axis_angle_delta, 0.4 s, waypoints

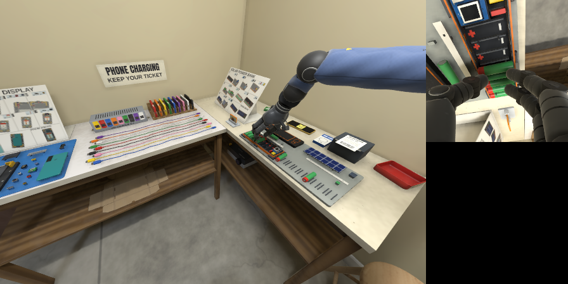R 799 33 63, 24 29 -93, -60 80 9, 28, tips 0 -26 177, 15 25 178, -15 24 178. Camera 137 29 476, 74 31 -60, 38 -92 0

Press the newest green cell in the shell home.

position: 0.0 -0.1 -1.2; gripper: 2.9; thumb: 0.0 0.0 0.0; index: 0.0 0.1 0.0; middle: 0.0 0.0 0.0
